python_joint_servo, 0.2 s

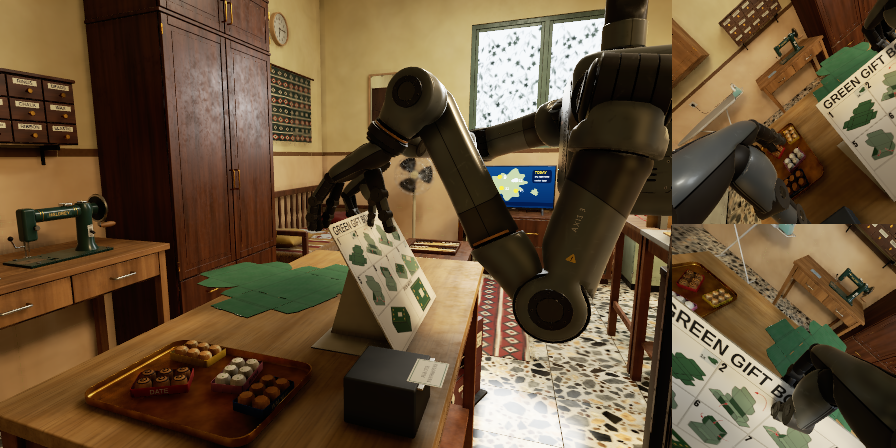R joints 62 52 -63 117 56 -85 73, 545 -66 243, -23 -2 -97, 97 3 -23, 4, tips 17 31 123, 24 51 124, 6 53 125, -13 52 121. L joints 9 7 -2 144 4 -115 9, 443 250 292, 0 0 -100, -100 0 0, 96, tips 17 13 122, 29 -106 123, 6 -107 125, -18 -107 121. Torso joints 712. Camera 181 895 400, 41 -90 -15, -91 -41 -1
right.servo_j([1.089, 0.914, -1.105, 2.047, 0.975, -1.490, 1.282])
right.gripper.move(0.004)
right.move_thumb(0.017, 0.031, 0.123)
right.move_index(0.024, 0.051, 0.124)
right.move_middle(0.006, 0.053, 0.125)
right.move_ring(-0.013, 0.052, 0.121)
left.servo_j([0.154, 0.126, -0.038, 2.508, 0.074, -2.005, 0.163])
left.gripper.move(0.096)
left.move_thumb(0.017, 0.013, 0.122)
left.move_index(0.029, -0.106, 0.123)
left.move_middle(0.006, -0.107, 0.125)
left.move_ring(-0.018, -0.107, 0.121)
torso.move(0.712)

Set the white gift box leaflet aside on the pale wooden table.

right.servo_j([1.087, 0.920, -1.101, 2.061, 0.977, -1.495, 1.288])
right.gripper.move(0.000)
right.move_thumb(0.018, 0.047, 0.119)
right.move_index(0.023, 0.043, 0.121)
right.move_middle(0.006, 0.052, 0.123)
right.move_ring(-0.013, 0.048, 0.121)
